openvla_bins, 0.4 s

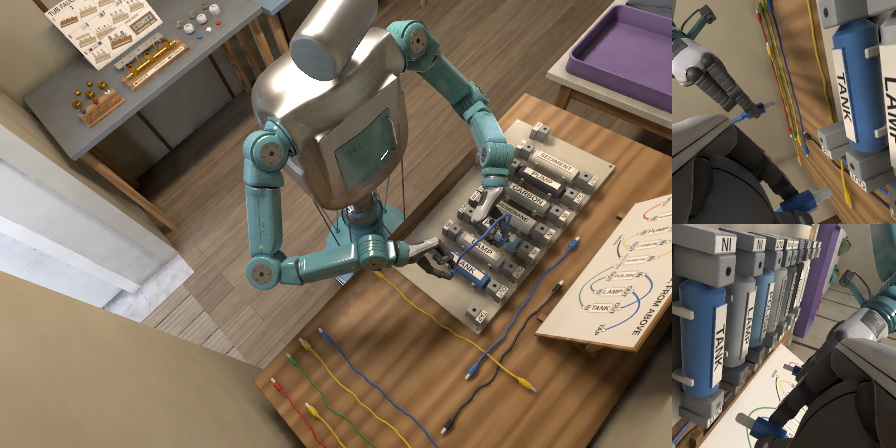R 297 122 1004, 75 65 6, 62 -74 26, 4, tips 17 32 124, 16 57 125, 7 45 63. L 431 44 1015, 53 85 1, 84 -53 9, 3, tips 17 -34 124, 17 -58 125, 6 -45 63. Base. Camera 1147, -20 -46 -87

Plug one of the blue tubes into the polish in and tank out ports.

128 128 128 128 128 128 0 128 128 128 128 128 128 128 128 128 128 128 128 128 128 128 0 128 128 128 128 128 128 128 128 128 125 157 146
